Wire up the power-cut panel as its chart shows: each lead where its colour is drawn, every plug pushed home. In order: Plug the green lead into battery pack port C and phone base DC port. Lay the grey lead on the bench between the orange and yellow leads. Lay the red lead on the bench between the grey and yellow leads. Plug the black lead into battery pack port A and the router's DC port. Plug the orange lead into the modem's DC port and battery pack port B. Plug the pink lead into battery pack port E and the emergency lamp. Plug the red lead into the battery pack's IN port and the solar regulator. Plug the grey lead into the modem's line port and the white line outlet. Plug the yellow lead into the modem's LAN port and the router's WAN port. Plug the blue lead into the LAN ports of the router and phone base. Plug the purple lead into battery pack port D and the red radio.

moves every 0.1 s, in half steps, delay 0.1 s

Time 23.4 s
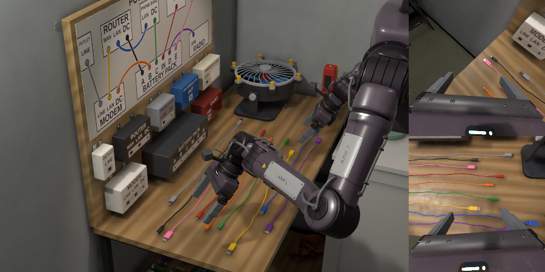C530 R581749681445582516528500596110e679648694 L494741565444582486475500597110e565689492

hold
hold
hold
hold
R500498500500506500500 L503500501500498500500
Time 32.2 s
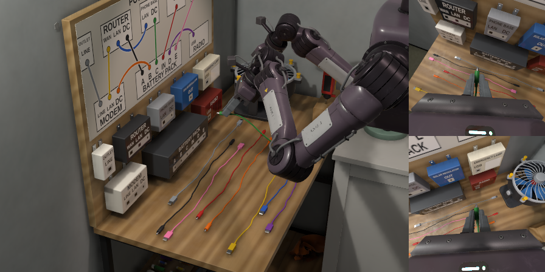C530 R538696692457582537566500575010e632702649 L513706636443582509515499599011e551690546

L503494501500502500500
hold
hold
L500500496
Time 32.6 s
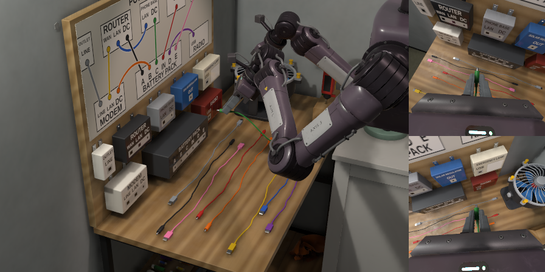C530 R537694692456582537563500577010e630702649 L513704638444582511518500598011e551690547

hold
R501504497 L501504497
R501514497e493514495 L501514497e501514502
R503526496e491530495 L501526497e501530502
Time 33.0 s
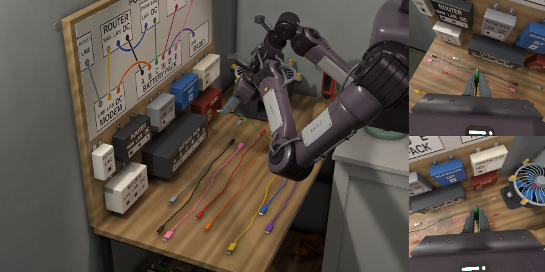C530 R537695692456582537563499577010e631702649 L513705638444582511518500598011e551690547

R501536497e496540500 L501536497e501540502
R501546497e501540502 L502546499e500540500
R501550497e504540500 L502550499e499540498
R502542499e501540502 L501544497e499540498
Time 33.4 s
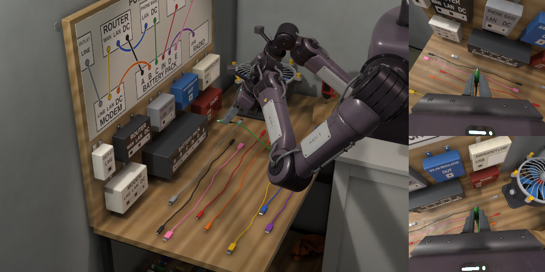C530 R537703692456582537563499577010e631710648 L513713638444582511518500598011e551698546

R501536497e496540502 L503538496e500540500
R503536496e496540502 L503536496e501540502
R501538497e496540502 L501538497e501540502
R501540497e496540502 L501538497e501542502
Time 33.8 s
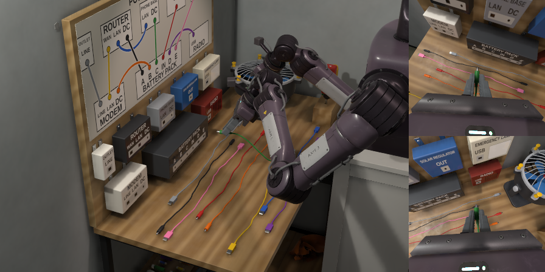C530 R537714692456582537563500577010e631719648 L513724637444582511518500598011e551706546

R501538497e496540502 L501538497e501542502
R501538497e496540502 L501540497e501542502
R501538497e496540502 L501538497e501540502
R501536497e496540502 L501536497e501540502
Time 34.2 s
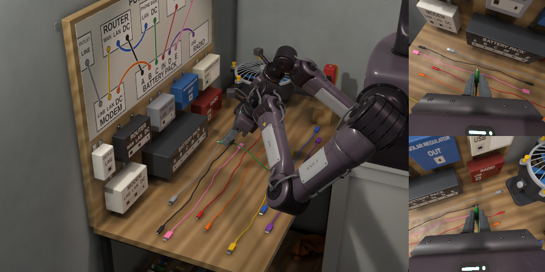C530 R537723692456582537563500577010e631728648 L513733637444582511518500598011e551716546

R502536499e496540502 L501536497e501540502
R501534497e494540501 L502534499e502540504
R501524497e489538501 L502526499e501538506
R501510497e490522503 Le500522504
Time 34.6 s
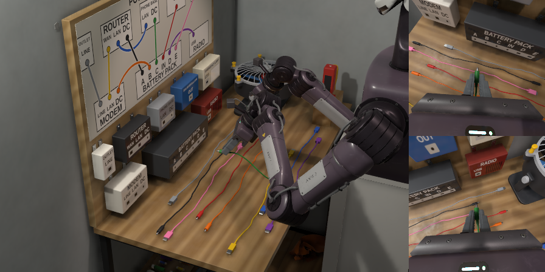C530 R537731692456582537563500577010e631737648 L513741638444582511518500598011e551725546

Re496504502 L501500497
hold
hold
hold
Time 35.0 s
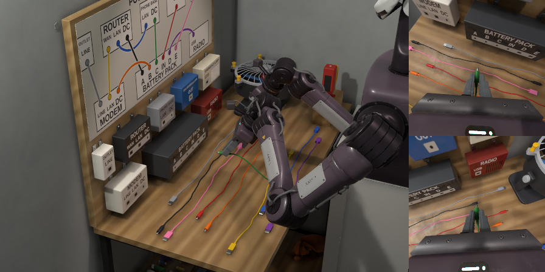C530 R537732692456582537563500577010e630740648 L513742637444582511518500598011e551727547

hold
hold
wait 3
Re489502492
hold
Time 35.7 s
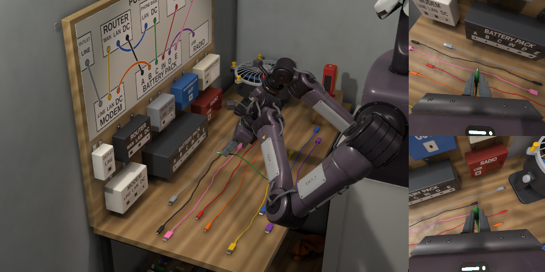C530 R537732692456582537563500577010e630740648 L513742637444582511518500598011e551727547

Re480500481
hold
Re477498480
R501498497500498500500 L498502501500502500500
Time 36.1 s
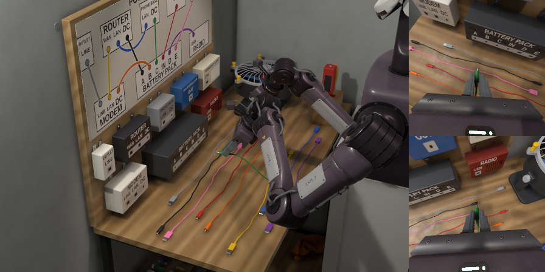C530 R537732692456582537563499577010e627740644 L513742637444582511518500598011e551727547

R496496495498496501500 L490508507500504500500
R489494492498492501500 L480516518500508500500
R481494489500488500500 L467526534501512502500
R475494485500484500500 L456534543503516501500
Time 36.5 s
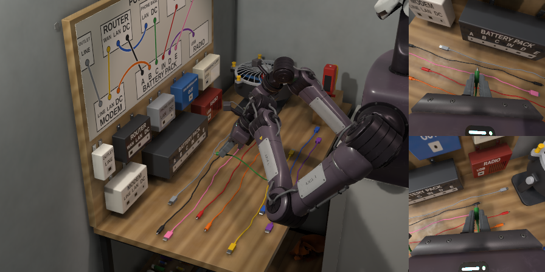C530 R535731691454582534561501579010e623740640 L510744640444582512521500598011e551727548

R472492483500482500500 L452538548502518499500
R473492482500480500500 L452538548500520500500
R475492485500482500500 L454536547501520502500
R480492485501486502500 L461532539503516501500
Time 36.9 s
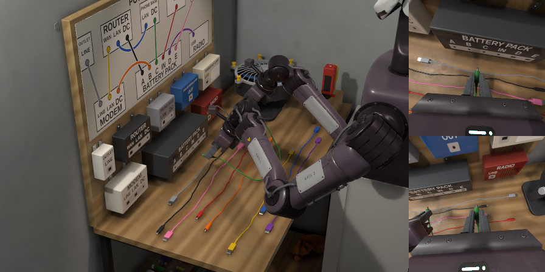C530 R529730688450582527548501588010e617738636 L499753652446582520535500594011e551725554

R486494489501490502500 L475520526502510499500
R492494493500494500500e479492493 L486510513500506500500
L495502504
R501498497
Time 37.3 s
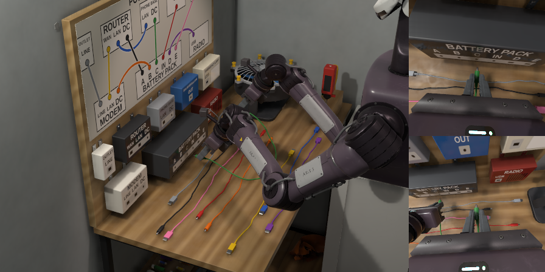C530 R526729687448582524542501591010e612736634 L493758657448582524542500591011e550722558

hold
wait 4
L499498498
L495498498500502500500
L491496500
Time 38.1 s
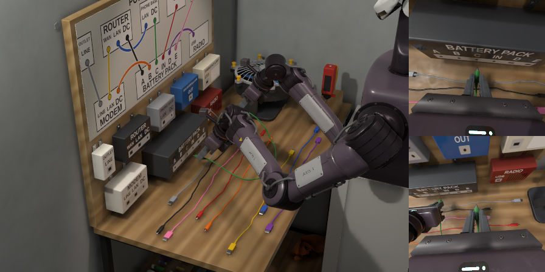C530 R526729687448582524542501591010e612736634 L493758657448582524542500591011e550722558

L491496500
L493496499
L493498499
L491498500
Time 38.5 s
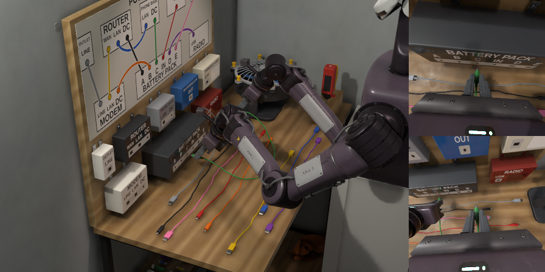C530 R526729687448582524542501591010e612736634 L491757658448582524543500590011e550721559

L491496500
L492496502
L492498502
L492498502
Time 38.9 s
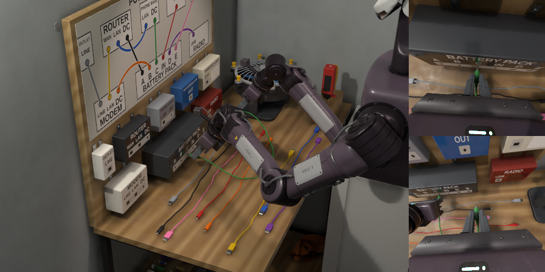C530 R526729687448582524542500591010e612736634 L488757658448582524542500591011e549720560

L492498502
R501498497500498500500 L490498503
L488498503
L485498505502500504500
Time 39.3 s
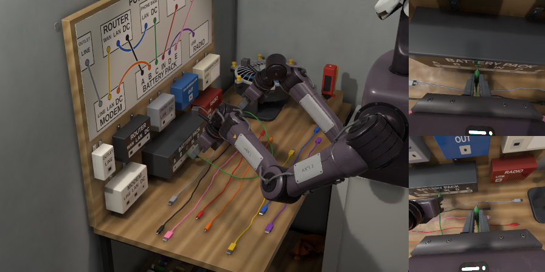C530 R526729686448582523541501591010e611736633 L487757659449582524542500591010e549719562

L482498504
L480496505
L483496506504500503500
L481498507504500505500
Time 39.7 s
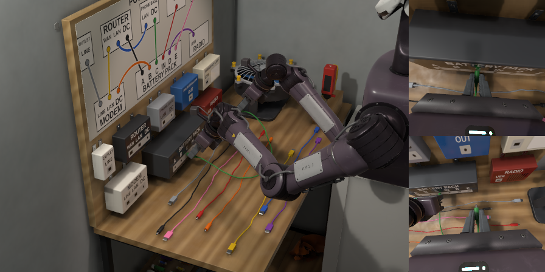C530 R526729686448582523541501591010e611736633 L486757659449583524543501590010e549718563

hold
hold
hold
hold
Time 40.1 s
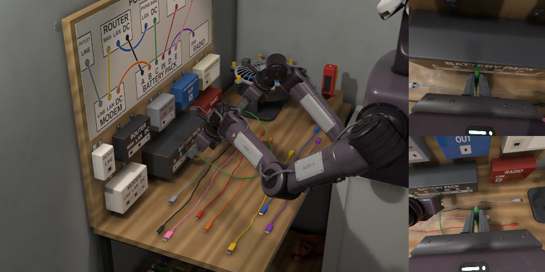C530 R526729686448582523541501591010e611736634 L486757659449583524543501590010e549717563

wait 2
L492498502
L499498498504500505511
L501498497
L501498497
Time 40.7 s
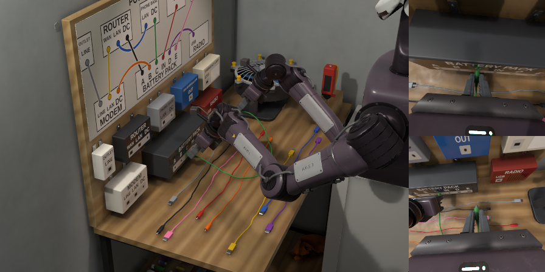C530 R525729687448582523541501591010e611736634 L486757659448582524543500590010e549718562

hold
hold
hold
L503496496
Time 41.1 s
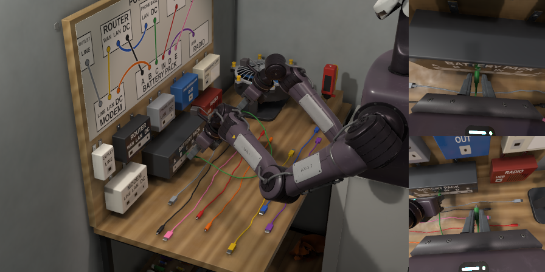C530 R526729687448582523541501591010e611736633 L486757659448581525543500590021e549719561

L508490494
L515482490
L528472484
L543462479
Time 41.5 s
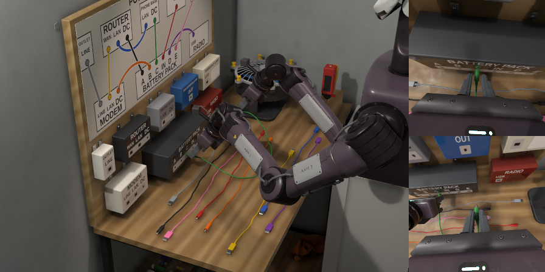C530 R526729687448582523541501591010e611736633 L488755658447581525543500590021e549720560

L558452472
L568450465
R498496492 L565452455
R494496483 L555456444
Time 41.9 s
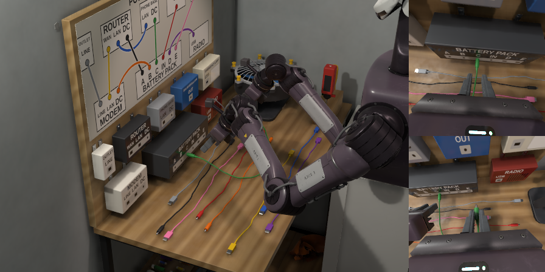C530 R526729687448582523541501591010e611736633 L497747654447581526543499590021e552725555

R485494469 L530468428
R476490454 L502482412
R470488443 L482490402
R469486440 L472494396
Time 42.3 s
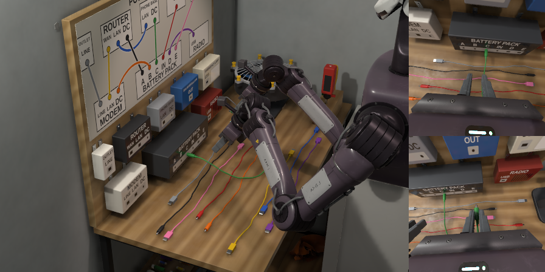C530 R523728682448582523541500591010e612736635 L507739641447581526543499590021e557731544

R469486440 L471494394497498499500
R469488440 L472494396
R466488443 L472494400e556522482
R462488449 L474496408499496498500
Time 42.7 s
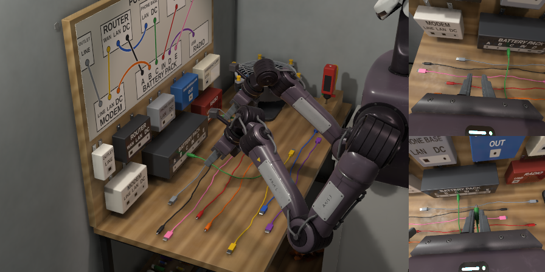C530 R515726667448582524542500591010e610735638 L500737615448581525542500591021e566738534

R450490464 L482498431499490498500
R436494482 L489498454500484500500
R424496499 L493498477498478501500
R419498506501500502500 L497500490498474501500
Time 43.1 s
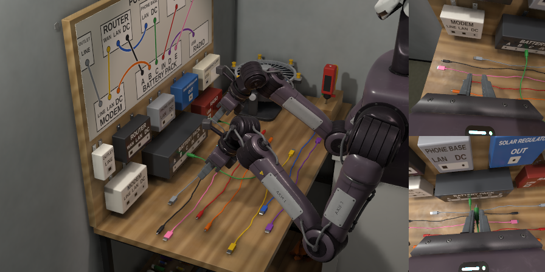C530 R503724659448582524542500591010e603731643 L496737600447582522536499593021e574740531

R418498510 L500498496500476500500
R427496511 L502498495500478500500
R446496508 L503498496500482500500
R467496505 L502498499500488500500
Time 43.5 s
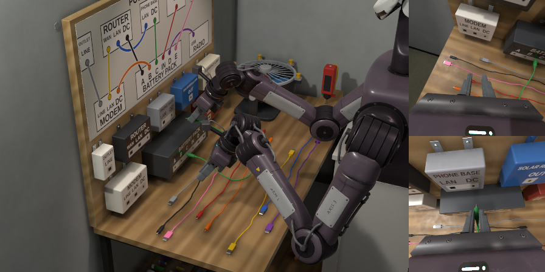C530 R485724661448582524542500591010e593721650 L495737598444582511519500598021e566737526

R485496501
hold
hold
hold
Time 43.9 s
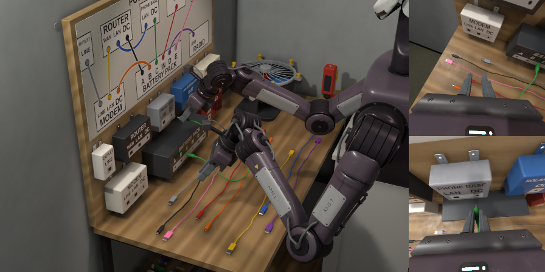C530 R480724662448582524542500591010e590717651 L495737598443582508514500599021e563736525

R503500501
hold
R503500501
R504500503 L504498503
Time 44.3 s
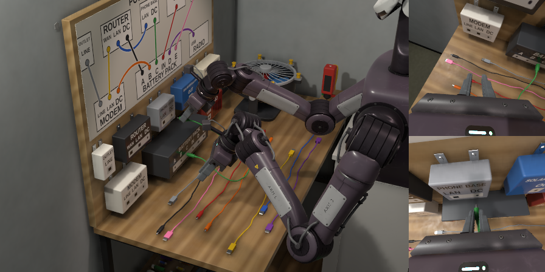C530 R480724662448582524542500591010e590717651 L495737598443582508514500599021e563736525

hold
hold
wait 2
R497496504
R495494507
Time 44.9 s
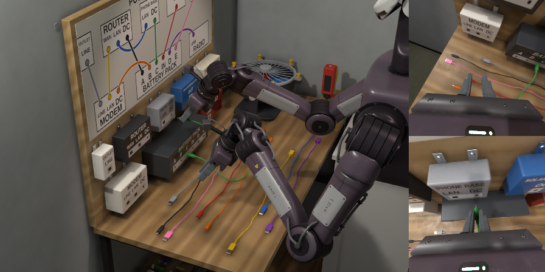C530 R481724662448582524542500591010e590717651 L495737599443582508514500599021e563736525

R493494508
R494494505
R494494505501502502500
R494496505
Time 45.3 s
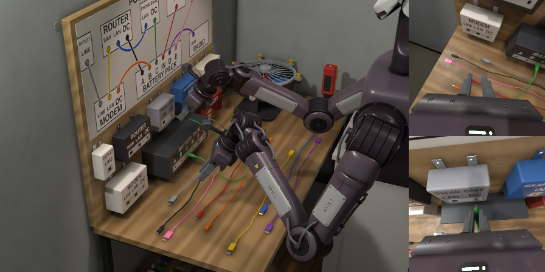C530 R479723664448582524542500591010e588716651 L495737599443582508514500599021e563736525

R495496507
R494498505
R491498504
R491498504
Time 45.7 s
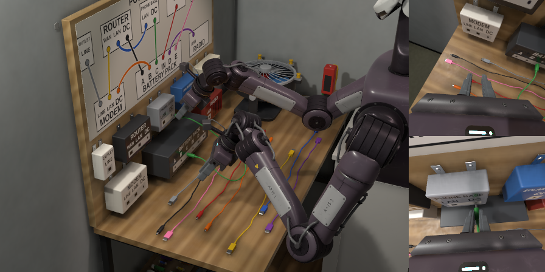C530 R477723665448582525542500591010e587714652 L495737599443582508514500599021e563736525

R494498505501500502500
R490498507
R488496508502500504500
R486496509 L500500500
